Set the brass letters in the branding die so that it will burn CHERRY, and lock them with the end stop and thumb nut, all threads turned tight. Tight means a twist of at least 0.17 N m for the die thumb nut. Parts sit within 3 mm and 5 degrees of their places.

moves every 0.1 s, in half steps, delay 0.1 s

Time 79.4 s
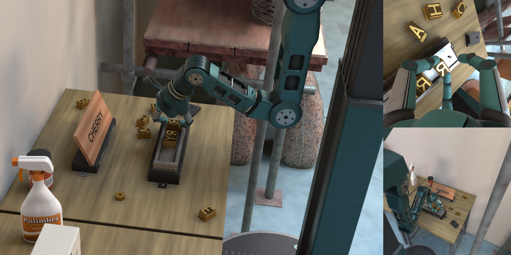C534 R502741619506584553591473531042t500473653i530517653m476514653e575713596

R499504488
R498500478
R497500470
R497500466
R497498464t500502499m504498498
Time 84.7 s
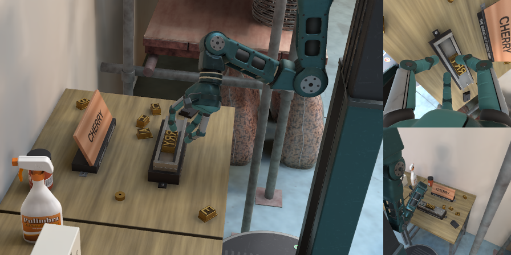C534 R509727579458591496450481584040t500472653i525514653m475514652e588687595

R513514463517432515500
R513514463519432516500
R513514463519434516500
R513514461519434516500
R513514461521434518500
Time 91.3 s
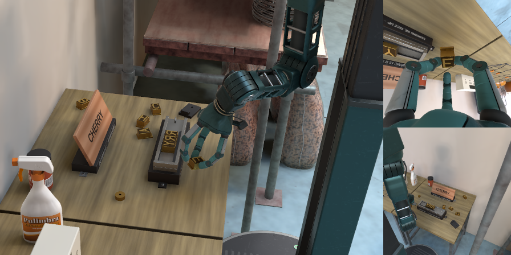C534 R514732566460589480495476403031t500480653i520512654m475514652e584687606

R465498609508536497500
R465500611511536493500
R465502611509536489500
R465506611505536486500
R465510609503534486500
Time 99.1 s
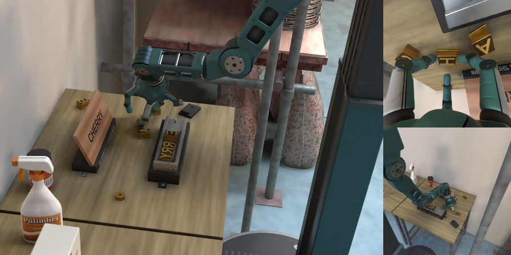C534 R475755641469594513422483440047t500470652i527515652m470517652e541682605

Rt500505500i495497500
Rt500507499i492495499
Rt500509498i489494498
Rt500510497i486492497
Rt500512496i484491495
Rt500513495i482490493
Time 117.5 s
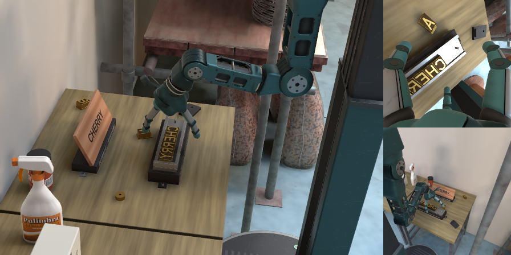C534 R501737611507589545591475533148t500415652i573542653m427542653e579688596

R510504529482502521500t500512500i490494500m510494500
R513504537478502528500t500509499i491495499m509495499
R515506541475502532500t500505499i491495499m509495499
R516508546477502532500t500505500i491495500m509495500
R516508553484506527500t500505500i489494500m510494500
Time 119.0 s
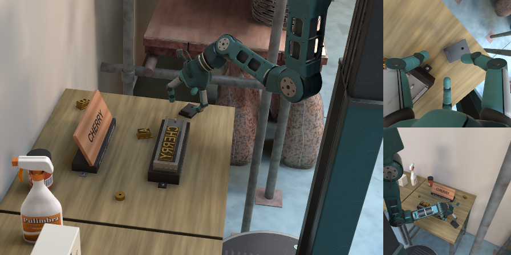C534 R513745654490596527599508511066t500455651i534519646m466520646e578688590

R508512545505514468500t500511500i486492493m514492493
R507514535502512474500t500503497i501500500m500500499
R506516525500508482500t500508497i495497498m505497498
R503516514501504490500t500511495i492495497m508495497
R502514504t500498498i505503502m495503502
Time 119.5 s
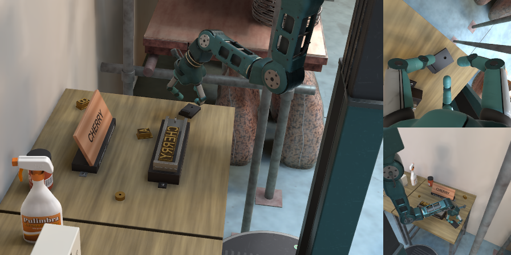C534 R516748664514595529599485501049t500465647i527516643m473516642e570688599

R500508500t500495498i507504502
Ri510506503
hold
R500500500t500500499
hold
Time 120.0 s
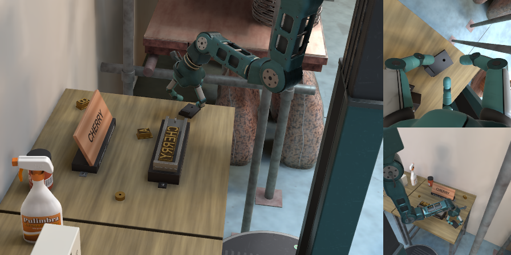C534 R516750664515594529599484500058t500462645i532519644m468519644e570688599

Rt500500499
R500502500t500499500
R500510500
R502520498498502500500
R502528498
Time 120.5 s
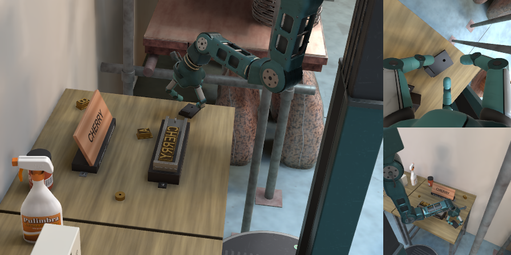C534 R516751664515595529599484500058t500462644i532519644m467519644e570688599

R500534500
R500528500
R500516500
R500506500
hold
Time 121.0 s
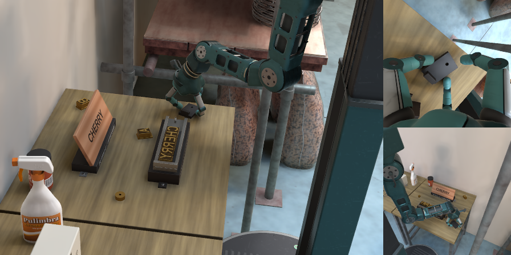C534 R516758664515595528599484500058t500462644i532519644m467519644e569688600

hold
R500504500t500502498i498499496m502499496
R500508500t500509493i493496493m507496493
R500508500t500509495i499500500m501500500
R500506500t500503499i497498500m503498500
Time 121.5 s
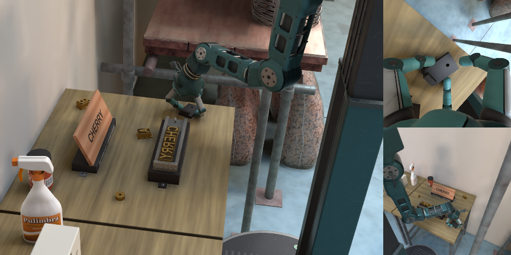C534 R516759664515595528599484500050t500467640i528516639m470517640e569688600

Rt500504500i493496500m509495499
Rt500508498i486492494m516491494
Rt500509497
Rt500511493i491495489m516491487
Rt500513490i496497493
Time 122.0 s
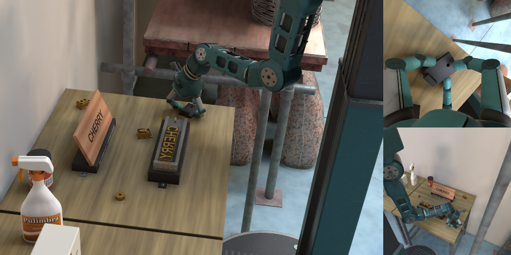C534 R516759664515595528599484500040t500467641i516509635m472516641e569688600

hold
Rt500512492i501501500m515491489
hold
hold
R500496500
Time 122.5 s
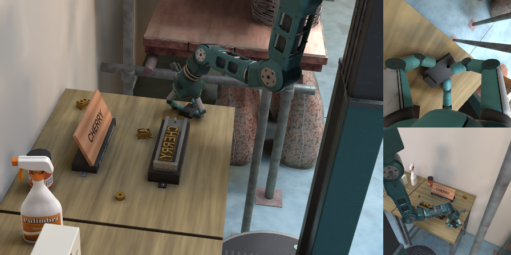C534 R516760664515595528599484500040t500467638i515509631m471517638e569688600

R500488500
R500476498
R499460494500496504500
R495444486499494512500
R492436471498488526500
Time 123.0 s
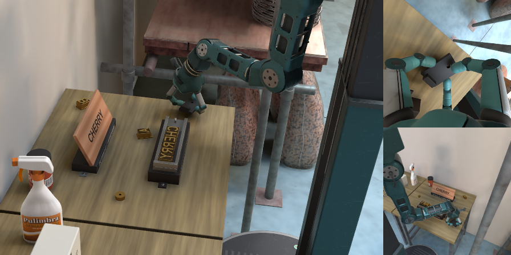C534 R516752662511595528599488502040t500467638i515509631m471517638e571689598

R490440453497482538500
R482454432497476536500
R475468418498472528500
R468480407499470512500
R466486405501472494500
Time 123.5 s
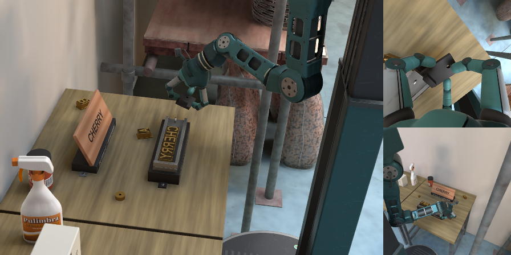C534 R509741644481595525596513524040t500467638i515509631m471517638e583687586

R467484413506476474500
R470482427511484465500
R476490450513492467500
R487500469510496475500
R493506483503498486500
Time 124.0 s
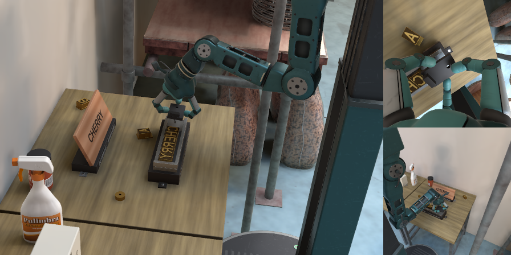C534 R503739627502595532592486537040t500467638i515509631m471517638e581688593

R499506494
R502504500
R502502500
hold
hold
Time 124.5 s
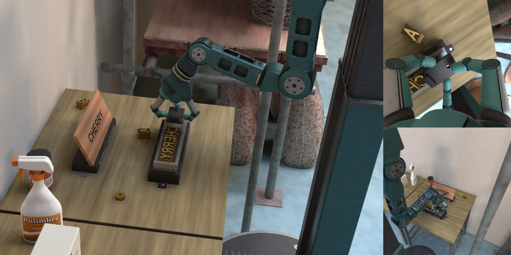C534 R503741626503595532592484537040t500467638i515509631m471517638e580688594

hold
R500500498498500500500
R500502498496498498500
R500506498494498498500
R498508498494500498500
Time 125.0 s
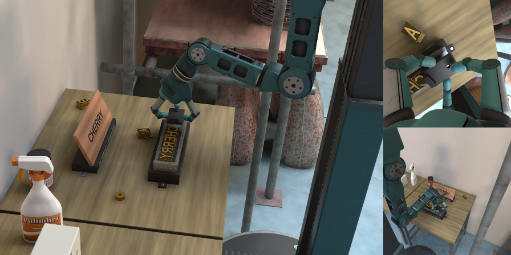C534 R503742626504595530591484538040t500467638i515509631m471517638e579688594

R498510498
R500512498498500500500
R502512498
R502512500
R500510500
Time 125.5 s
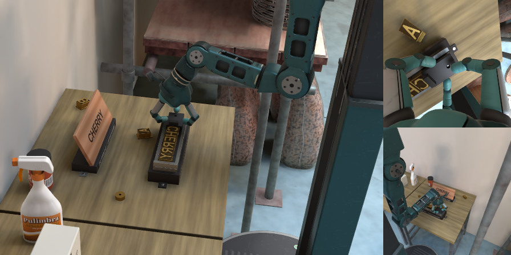C534 R503745626505596528591484538040t500467638i515509631m471517638e579688594

R500506500
hold
R500500500
hold
Rt500511495m517492490
R500502500t500509496m513493493
Rt500503499m505498498
Rt500499501m500500501
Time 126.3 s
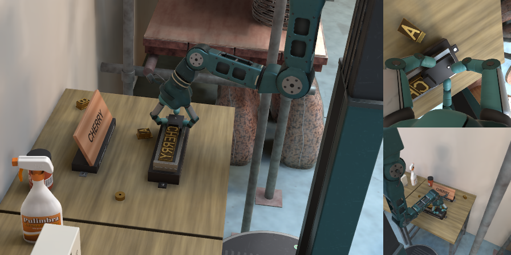C534 R503747626504596528591485538040t500467638i515509631m470517638e579688594

Rt500498502i501501500m499501502
Rt500498503i502501500m498501504
R500502500t500497504i503502500m497502505
Rt500495506i504502501m495503508
Rt500495505m494504508
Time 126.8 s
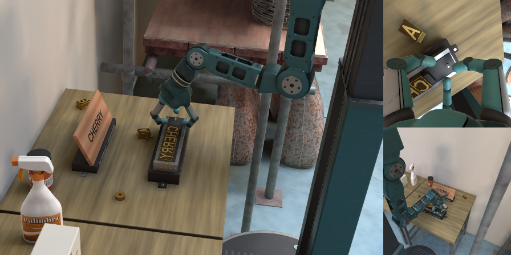C534 R503746626504596528591485538043t500466641i518510631m470517641e578688594

Rt500494503i502501500m493504507
Rt500496500m492505506
Rt500496499m491505506
Rt500498498m490506506
Rt500500499m489506506
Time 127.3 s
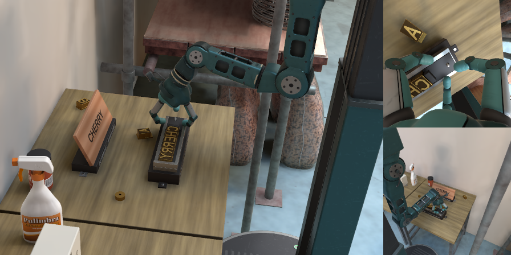C534 R502745626505596528591485538048t500461642i520511631m470517644e578688594

Rt500502501m488507506
Rt500503500m487507505
Rt500502500m487508505
Rt500501500m486508505
Rm485508505
Rm485509505
Rm484509505
hold
Rm483510505
hold
Rm482510505
hold
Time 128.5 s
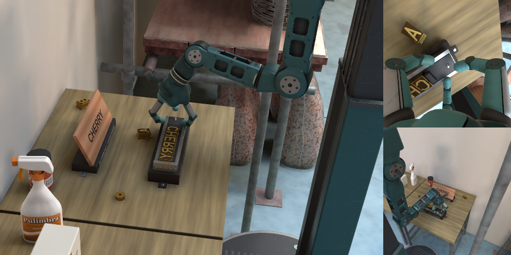C534 R502745626505596528591485538048t500464642i520511631m467519645e577688594

Rm482511505
Rm481511505
hold
Rm480511505
hold
Rm480512505
hold
Rm479512505
Rm479512504
hold
Rm478512504
hold
hold
Rm478513504
hold
hold
hold
hold
Rm477513504
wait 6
Rm477514504
hold
hold
hold
Rm476514503
hold
hold
hold
hold
R512516495
R512512495
R512502495
R512490495
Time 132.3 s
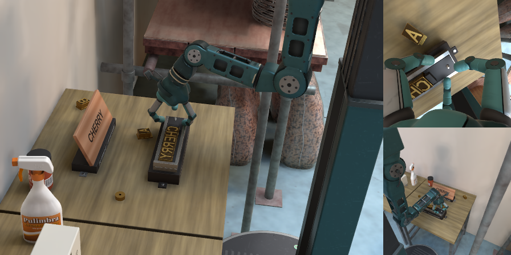C534 R501744626504596528591485538051t500464642i520511631m464521646e577689594

R510484497m483510502
R502478500i507504508m514492497
R500486500i510506510m523487494
Ri510506509m522487493
Ri506504505m512493495
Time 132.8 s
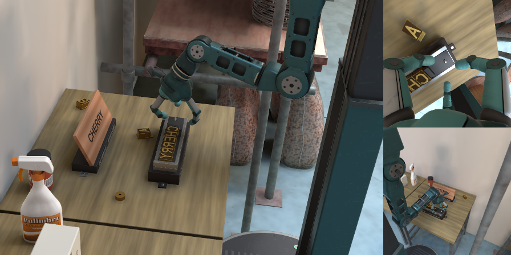C534 R503740626505596528591484538058t500464642i527515639m461523646e578688594

hold
R500500498t500501498i498499496m504498496
R495498490498494504500t500507494i493496495m508496494
R488496477493488509500t500511495i491495495m510494495
R480492456486478521500t500510496i497498498
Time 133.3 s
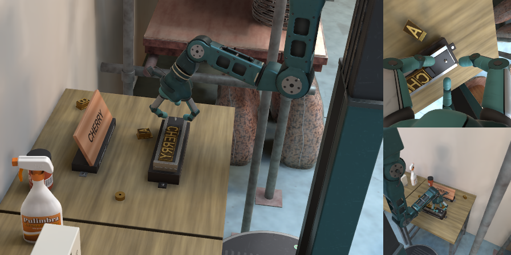C534 R502740624502596527590486541047t500467639i527515638m472516638e579688594

R473488436483470531500t500506499i497498499m503499499
R469488421483464535500t500498502i497498498m503498498
R463490413483460531500t500499500i488493493m511494493
R456494408488460521500t500496499i498499500m501499500
R452498402493458511500t500503499
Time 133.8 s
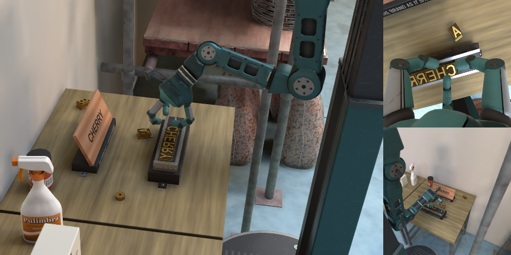C534 R493737604472595510573515566028t500473637i518510633m482510633e585688593

R450500399498458504500
R450500399498458502500
R450502397500458500500t500501500
R452506400500460496500
R452518404503462486500
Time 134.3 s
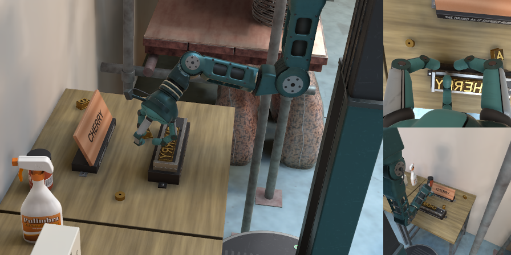C534 R480737577468595497543517589031t500476637i521512636m479512636e570689596

R452532408508464475500
R455544418511468467500
R464548431511472465500
R474544450508478473500
R483536464504486482500
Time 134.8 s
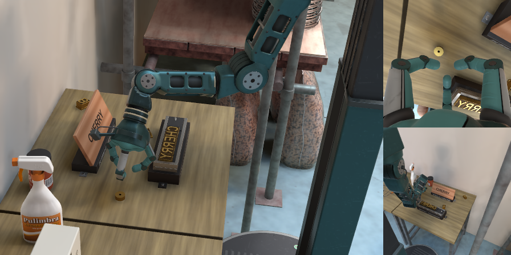C534 R469748555494600499517502598032t500476637i521512636m479512636e538680587

R494528481501492492500
R499516494
R500510500
hold
hold
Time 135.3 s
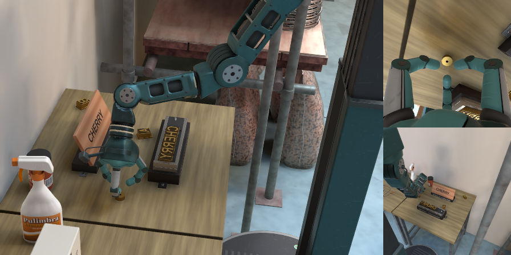C534 R468753552499600500512500599032t500476637i521512636m479512636e532677585

hold
hold
R502510500500500498500
R502520500
R500530500500502498500
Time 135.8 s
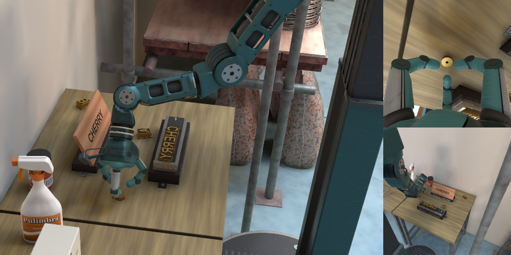C534 R468755552500600500512500599032t500476637i521512636m479512636e531677585

R500534500
R500526500
R500516500
hold
hold
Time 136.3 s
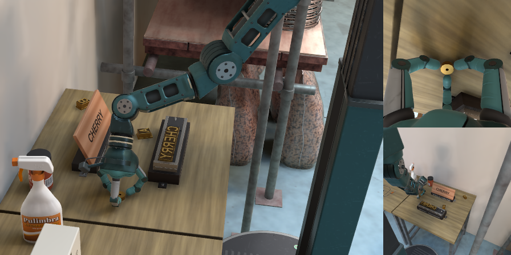C534 R468761552501600500513500599032t500476637i521512636m479512636e528675584

R500500500
hold
Rt500503500i498499500m502499500
Rt500505500i496498500m504498500
Rt500505500
Rt500504500i496498500m504498500
Rt500504500i496498500m504498500
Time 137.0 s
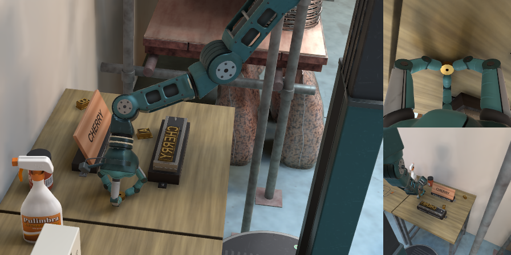C534 R468761552500600500513500599024t500480637i518510636m482510636e528675584

Rt500505496i492495495m508495495
Rt500511491i484491487m516491487
Rt500514489i481489483m520489483
Rt500512491i483490486m518490485
Rt500511492i484491487m517490487
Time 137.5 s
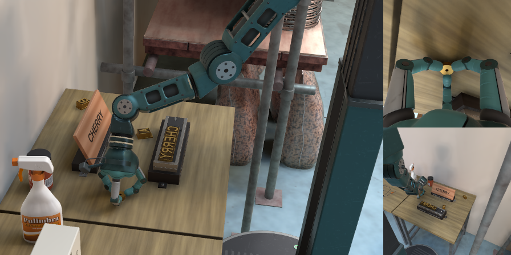C534 R468761552501600500513500599020t500482636i516509636m483510636e528675584

Rt500509493i486492489m515491489
Rt500507495i489493492m512493491
hold
Ri489494492
Rm511494492
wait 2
R500496500
R500484500e500484500
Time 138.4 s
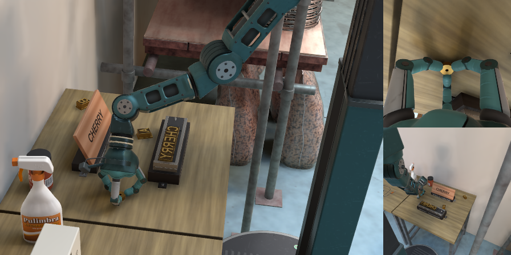C534 R468761552501600500513500599020t500482636i516509636m483510636e528675584

R500466500e500466500
R500452500e502458500
R502448500e506462501
R502452500t500506496i490494493e504462500
R500456500i489494492m512493491e502460500
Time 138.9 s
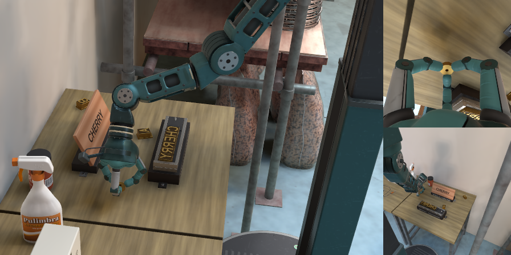C534 R468750552500600500513500599020t500482636i516509636m483510636e529665584

R500458500t500508495i487493491m513492490e498458500
R500462500t500509494i486492489m514491488e496454500
R500474500t500510493i485491488m515491487e490454497
hold
hold
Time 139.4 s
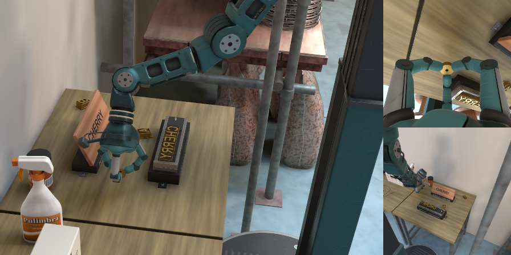C534 R468741552500600500513500599020t500482636i516509636m483510636e528655584

hold
hold
hold
R505498510500490504500
R512498523497480512500
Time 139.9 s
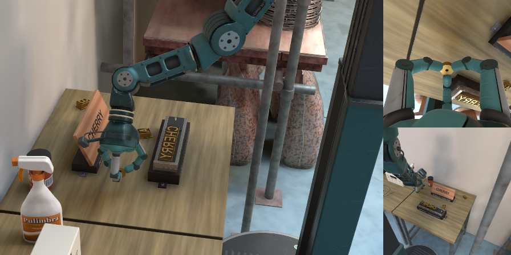C534 R468742552500600500513500599020t500482636i516509636m483510636e529656585

R521498542496466522500
R528498555495452530500
R533498565499444536500
R534498569505440535500
R536498571514438527500
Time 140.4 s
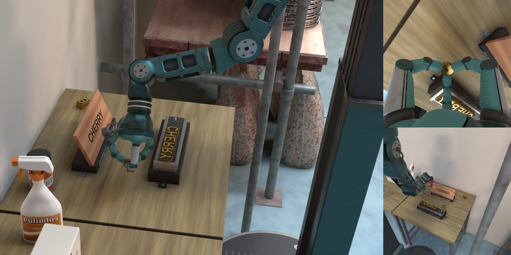C534 R474741565477597493473500596020t500482636i516509636m483510636e547665593

R534498573520436520500
R534498577527434510500
R533498579532432505500
R533498579534434503500
R535498579534434501500
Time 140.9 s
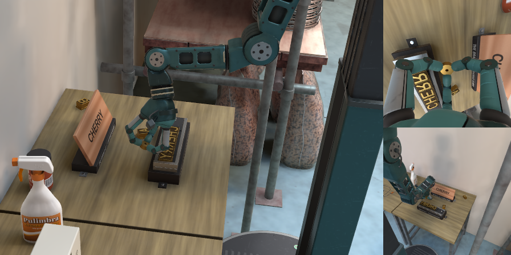C534 R484740585467594495424477561020t500482636i516509636m483510636e554667597

R537498579534434499500
R535498579532432497500
R533496579531434493500
R532496577529434486500
R528498575524436476500
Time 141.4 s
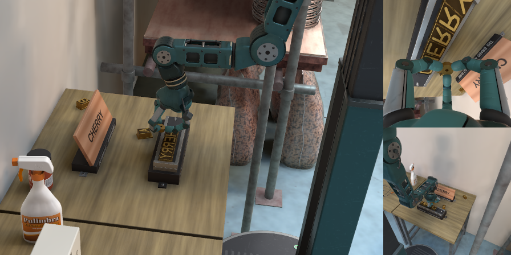C534 R494740606471596502404471499020t500482636i516509636m483510636e558668598

R524498570517438469500
R521498566509444467500
R519500560503448468500
R514506545500460476500
R511512531499472486500
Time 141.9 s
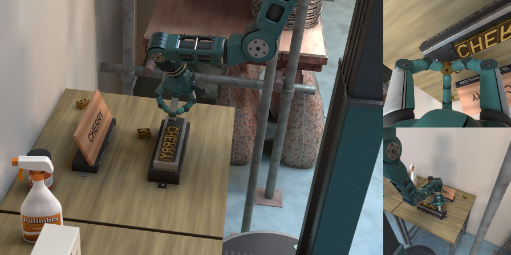C534 R501740624496600500414496448020t500482636i516509636m483510636e551666601

R507512517501486494500
R501510506
R498506500500498500500
R498504500t500509494m515490487
hold
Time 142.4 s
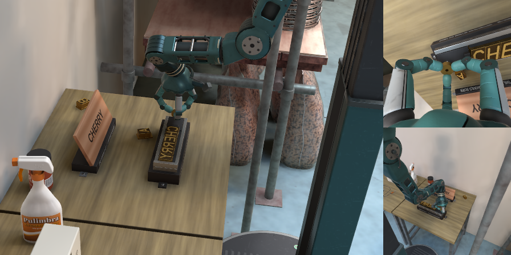C534 R502743627500600500420500440020t500482636i516509636m483510636e550665601

R500500500
hold
hold
R502504498
R502508498
R502512498
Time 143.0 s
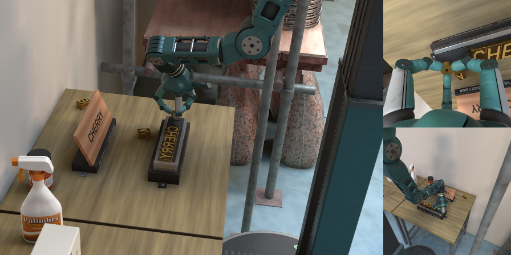C534 R503744626500600500420500440020t500482636i516509636m483510636e550665601

R500514500
R500512500
R500508500502504500500
R500502500502518500500
R500502500500536500500
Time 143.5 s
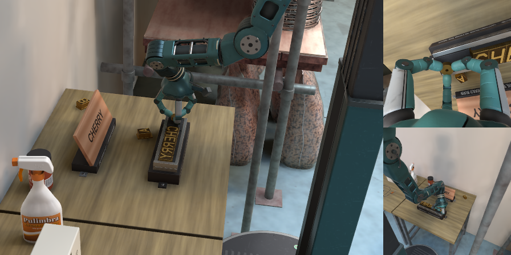C534 R503746626500600501417500445020t500482636i516509636m483510636e548665602

R500502500498566500500
R500502500498592500500
R500502500500608500500m516490486
R500502500500614500500t500510494i484491487m516490486
R500502500498616500500m516490486
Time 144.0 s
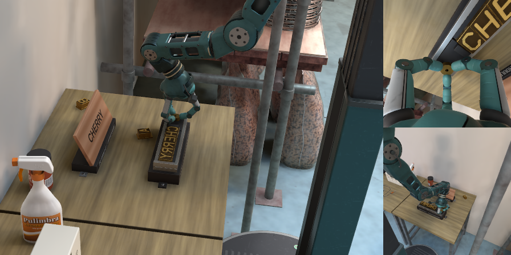C534 R503746626499600501403499523020t500482636i516509635m483510636e542662608

R500502502498618500500m516489486
R502502502500618500500m517489486
R502502502500618500500
R502502500500618500500
R502502500500616502500
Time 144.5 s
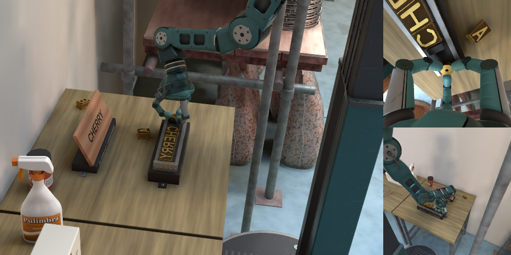C534 R503746626501600501474500597020t500482636i516509635m483510636e550664610

R502502500500616502500
R502502500500616502500m516490486
R502502500500618500500
R502502500500618500500
R502504500502618500500
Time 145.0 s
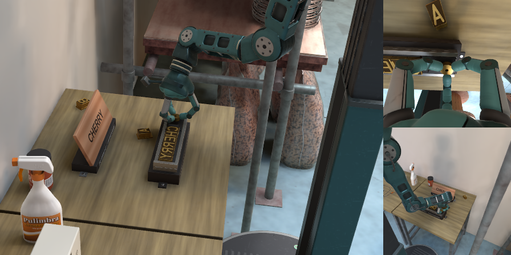C534 R503746627501600499573500569020t500482636i516509635m483510636e565668602

R502502500502614500500
R502502500502602502500
R502504500502590500500i484490487m516489486
R500502500502576500500
R500502500504558502500
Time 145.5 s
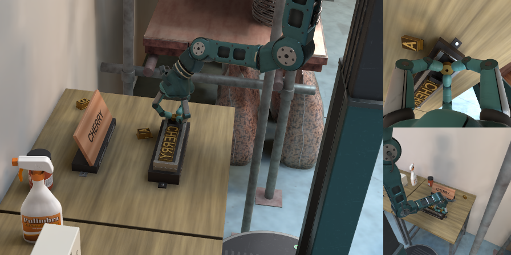C534 R503746627501600499599499487020t500482636i516509635m483510636e575669595

R500502500504538502500m517489485
R498502500502518500500m517489485
Rm516489486
hold
hold
R498502500502496498500t500505497i491494494m510494493
